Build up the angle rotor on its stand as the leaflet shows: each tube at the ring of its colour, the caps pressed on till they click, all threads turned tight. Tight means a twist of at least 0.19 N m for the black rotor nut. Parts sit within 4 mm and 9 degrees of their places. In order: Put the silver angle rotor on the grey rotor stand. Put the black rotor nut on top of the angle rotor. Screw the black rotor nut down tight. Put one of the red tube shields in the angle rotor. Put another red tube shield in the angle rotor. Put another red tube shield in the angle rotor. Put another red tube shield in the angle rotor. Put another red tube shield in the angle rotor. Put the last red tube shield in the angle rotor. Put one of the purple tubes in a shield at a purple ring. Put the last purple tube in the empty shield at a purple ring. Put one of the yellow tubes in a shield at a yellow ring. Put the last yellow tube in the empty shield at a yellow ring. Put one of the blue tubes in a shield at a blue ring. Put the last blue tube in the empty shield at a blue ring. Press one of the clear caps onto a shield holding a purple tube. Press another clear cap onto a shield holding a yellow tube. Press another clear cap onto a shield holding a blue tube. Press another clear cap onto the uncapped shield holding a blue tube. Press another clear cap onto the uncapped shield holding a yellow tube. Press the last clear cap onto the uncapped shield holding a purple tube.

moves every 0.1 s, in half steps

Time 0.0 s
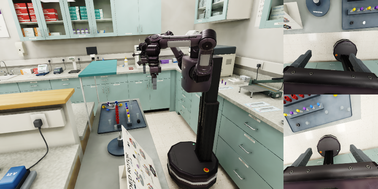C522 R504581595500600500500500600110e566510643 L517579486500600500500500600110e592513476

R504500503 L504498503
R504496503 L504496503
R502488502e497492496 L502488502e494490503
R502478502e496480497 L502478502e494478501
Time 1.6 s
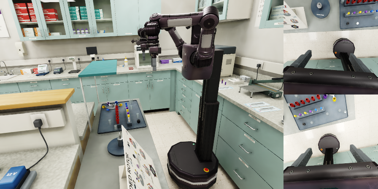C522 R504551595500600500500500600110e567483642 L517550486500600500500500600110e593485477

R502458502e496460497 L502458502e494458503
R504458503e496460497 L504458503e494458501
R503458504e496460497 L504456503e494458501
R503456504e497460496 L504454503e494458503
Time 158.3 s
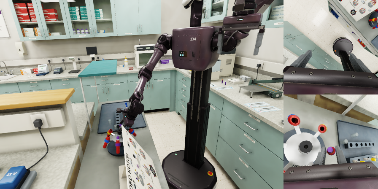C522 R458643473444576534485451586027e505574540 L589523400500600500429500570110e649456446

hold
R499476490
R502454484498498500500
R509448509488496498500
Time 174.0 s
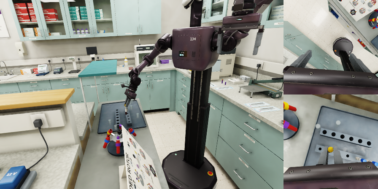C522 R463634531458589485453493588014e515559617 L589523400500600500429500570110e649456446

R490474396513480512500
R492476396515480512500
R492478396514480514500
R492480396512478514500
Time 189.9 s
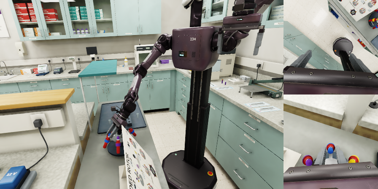C522 R444643448440571463444495583027e496570550 L589523400500600500429500570110e649456446

R512474514
R524454532500504500500
R523458566500510500500
R519474595498518500500e487492579
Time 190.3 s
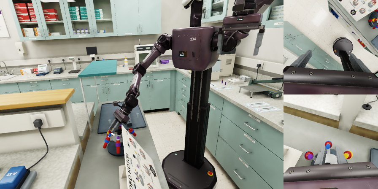C522 R447636455438571465447495584027e494569560 L589523400500600500429500570110e649456447

R515484611498522500500
R511494614498522500500
R509500614498524500500
R509502614500526500500
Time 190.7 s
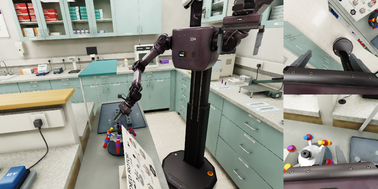C522 R450634476434570473460497591027e493566579 L589523400500600500429500570110e649456446

R507502614500524500500
R507502614500524500500
R509504614500524500500e500464559
R509504612498524502500
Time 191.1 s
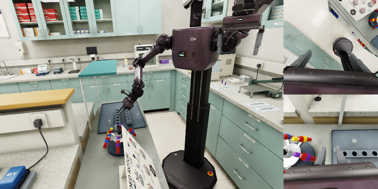C522 R452635504430571487479497598027e493559594 L589523400500600500429500570110e649456446

R509502612498524502500
R509502612500524500500
R509502612500524500500
R511504613500524500500
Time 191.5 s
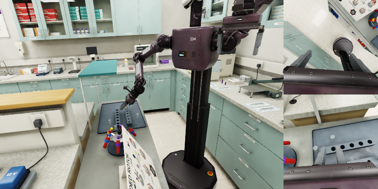C522 R453636526429570497495498600027e495550606 L589523400500600500429500570110e649456446

R511504613500524500500
R509502612500524500500
R509504612498524500500
R511506611498524500500
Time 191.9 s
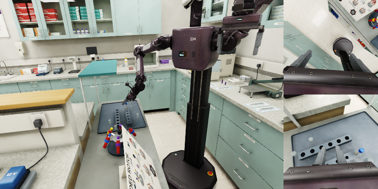C522 R455637551430570510513499599027e496538615 L589523400500600500429500570110e649456446

R511510611500524500500
R510514604500522500500
R509522584500518500500
R508524558500512500500
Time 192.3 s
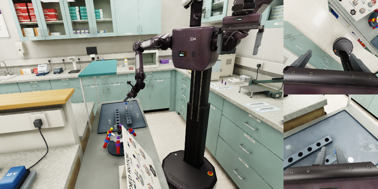C522 R457640576433571522531500595027e495528617 L589523400500600500429500570110e649456446

R508516529500506500500
hold
hold
hold
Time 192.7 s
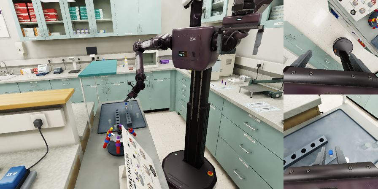C522 R457643580433571524534500594027e495529617 L589523400500600500429500570110e649456446

hold
hold
R502500498
hold
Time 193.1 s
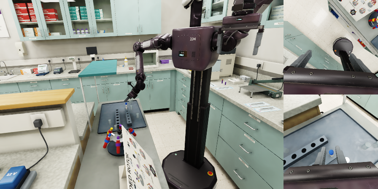C522 R457643579434571524534500594027e496529617 L589523400500600500429500570110e649456446

hold
R504498501
hold
R502500500
R502514500e502516498
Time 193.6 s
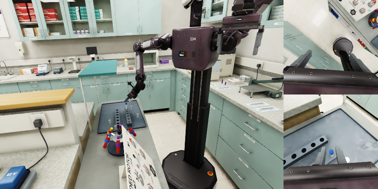C522 R458643579433571524533500594027e496529617 L589523400500600500429500570110e649456446

R504530501
R502534498
R504530501
R502518500
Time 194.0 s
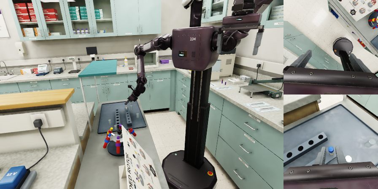C522 R458650579434571524534500594027e498537617 L589523400500600500429500570110e649456446

R502508502
hold
hold
R502498498500500500481
hold
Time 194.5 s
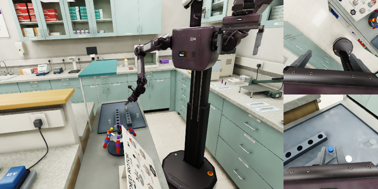C522 R458651579434571524533500594027e498538617 L589523400500600500429500570110e649456446

R504498501
hold
hold
hold
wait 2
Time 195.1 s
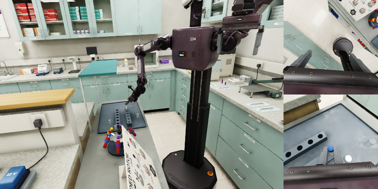C522 R458651579434571524533500594014e498538617 L589523400500600500429500570110e649456446

R502478500
R502456500
R504448501
R505448495
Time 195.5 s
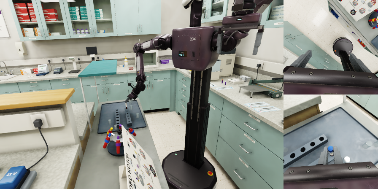C522 R458645579433571524533500594014e496530617 L589523400500600500429500570110e649456446

R511450467501496496500
R519456438501492490500
R526464415504488488500
R530474401504486488500
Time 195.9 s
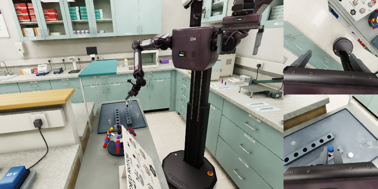C522 R461634567436574520527497596014e494527616 L589523400500600500429500570110e649456446

R533480393504486488500
R532484395504486488500e577656496
R528486399504486488500e598666475
R527488403504486486500e597660439
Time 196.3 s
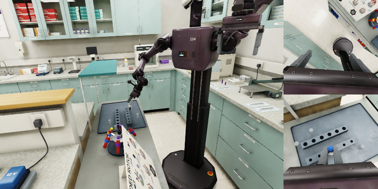C522 R467631546441579516518493598014e509557614 L588523400500600500429500570110e649456446

R521486394504486486500e583640406
R517488391504486488500e568612388
R513488391504486488500e546582381
R507486392504484488500
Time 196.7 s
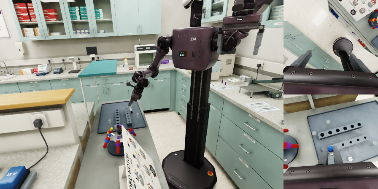C522 R470628520448585512505489599014e524583591 L589523400500600500429500570110e649456446

R500486393502484486500
R496486395502486486500
R492486396502486488500
R486486397502486488500
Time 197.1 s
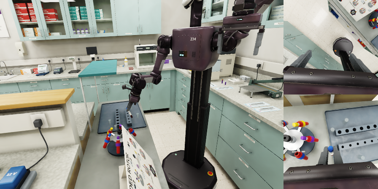C522 R469625496456589509493486599014e525589566 L589523400500600500429500570110e649456446

R482488399502486488500
R482488399502486488500
R482490399502486488500
R483496401502486488500
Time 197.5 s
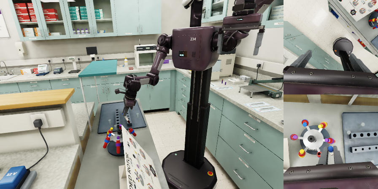C522 R465623472464593507481485597014e517583544 L589523400500600500429500570110e649456446

R492506422499488490500e455450431
R499512449499492492500e466460455
R501510478
hold
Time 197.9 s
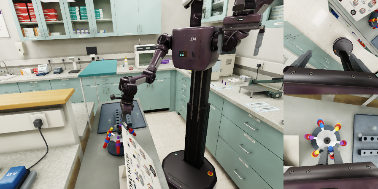C522 R464625459469595506474485595014e511575534 L589523400500600500429500570110e650456446

hold
hold
hold
hold
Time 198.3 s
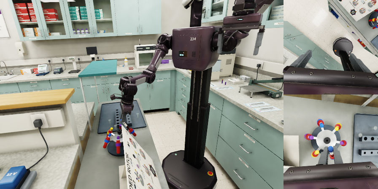C522 R464625459469595506474486595014e511575534 L589523400500600500429500570110e649456446

R499498504
R499498506
hold
hold
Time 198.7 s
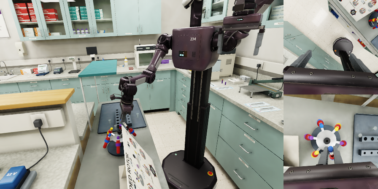C522 R464625459469595506474486595014e511575534 L589523400500600500429500570110e649456446

hold
hold
R503506505
R507512507502500498500
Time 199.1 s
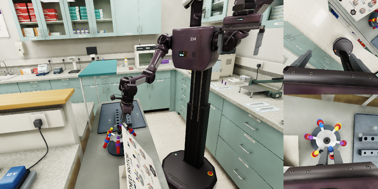C522 R464626460470595506474485595014e511575535 L589523400500600500429500570110e649456446

R509516509
R511518510
R513524512
R518534515
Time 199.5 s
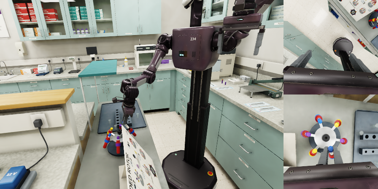C522 R467631461470595507474485595014e511576536 L589523400500600500429500570110e649456446

R516536514
R518534513
R518536513
R518532513
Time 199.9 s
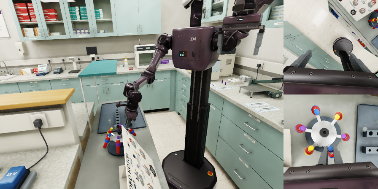C522 R471639464470595507474484595014e511578540 L589523400500600500429500570110e649456446

R516526512498500500500
R511520510498500500513
R505510507
hold
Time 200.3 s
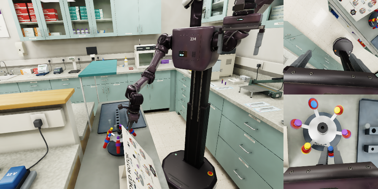C522 R473643465470595507474485595014e511579543 L589523400500600500429500570110e649456446

hold
hold
hold
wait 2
R488476496
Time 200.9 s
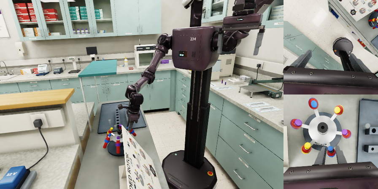C522 R473643465470595506474485595027e511579543 L589523400500600500429500570110e649456446

R478454497500500500510
R480450526498506500500
R489462565496510499500
R502484591496512499500
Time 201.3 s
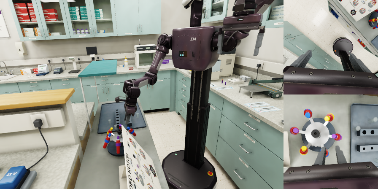C522 R469633472471595506478488597027e515582545 L589523399500600500429500570110e649456446

R512504603496514499500
R518516603496514499500e543528566
R519522599496512499500e539520570
R519526597496512499500e534514575
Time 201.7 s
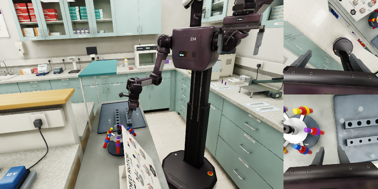C522 R472636492472596505487491599037e526589561 L589523400500600500429500570110e649456446

R521526598496512499500
R521526598496512499500
R521526598496512499500
R521526598496512499500
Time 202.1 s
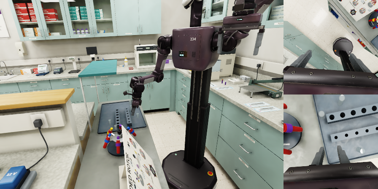C522 R476642513472596504496494600037e533588581 L589523400500600500429500570110e649456446

R521526598496512499500
R519526595496512497500
R520528594496512497500e488442601
R522532592496512499500e478424602
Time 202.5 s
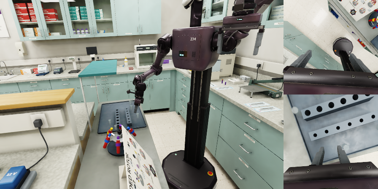C522 R481648534474596504505497600037e533578605 L589523400500600500429500570110e649456446

R520536588496510499500e484422589
R515536569496508499500e488442559
R510532544
R507520521498502500500
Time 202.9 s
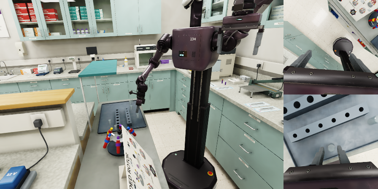C522 R484656549474597503511500599037e529565619 L589523400500600500429500570110e649456446

R503506506
hold
hold
hold
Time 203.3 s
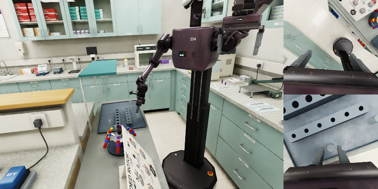C522 R484657549474597503511500599037e529564620 L589523400500600500429500570110e649456446

hold
hold
R504500501
hold
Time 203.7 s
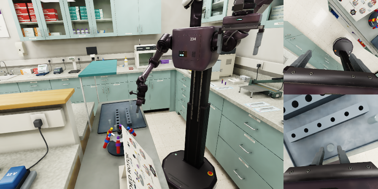C522 R484657549474597503511500599037e529564620 L589523400500600500429500570110e649456446

hold
hold
R502518500
R502536500
R502538500
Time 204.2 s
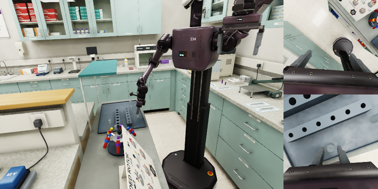C522 R485660549474597503511500599037e528565619 L589523400500600500429500570110e649456446

R502532500
R502520500
R502508500
hold
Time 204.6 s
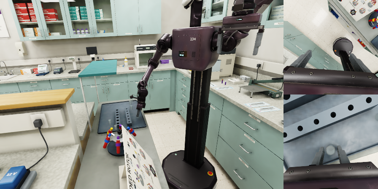C522 R485666549474597503511500599037e527566617 L589523400500600500429500570110e649456446

hold
R502498502500500500479
hold
R502500500
hold
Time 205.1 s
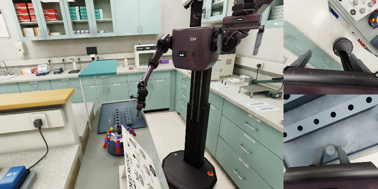C522 R485666549475597503511500599033e527566617 L589523400500600500429500570110e649456446

hold
hold
hold
hold
R500470498
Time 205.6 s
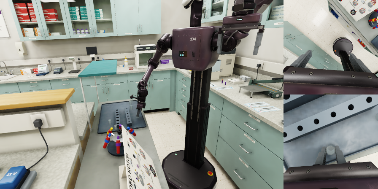C522 R485665549475597503511500599025e527566617 L589523400500600500429500570110e649456446

R499442490498500500500e509496507
R493432465494498499500
R484432437492496501500
R479440418490494503500
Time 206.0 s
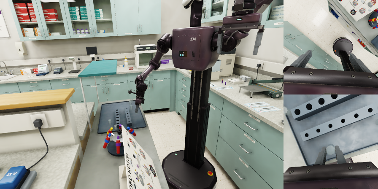C522 R483652541474597498510504599025e530569616 L589523400500600500429500570110e649456446

R476452408486494502500
R475462404486494502500e489546436
R475466402484494502500e479540433
R475470402484494502500e475534432
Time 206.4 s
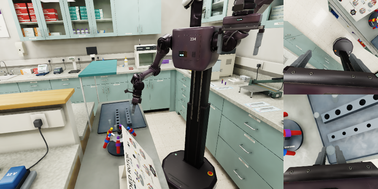C522 R477643520473595487505515599025e528579602 L589523400500600500429500570110e649456446

R475472402484494502500e473526432
R475472400484494502500
R475472400484492502500
R475470402484492502500
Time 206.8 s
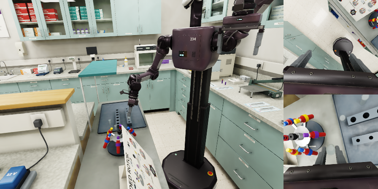C522 R470636494473592473499528596025e523584587 L589523400500600500429500570110e649456446

R473470401484494502500
R475472400484494502500
R475474400484494502500e462494438
R475476400483494504500
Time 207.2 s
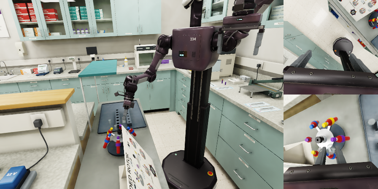C522 R464631471474588461494539592025e516584573 L589523400500600500429500570110e649456446

R475482400484494502500
R477492400486494502500
R481504405488494502500
R486518425490496503500
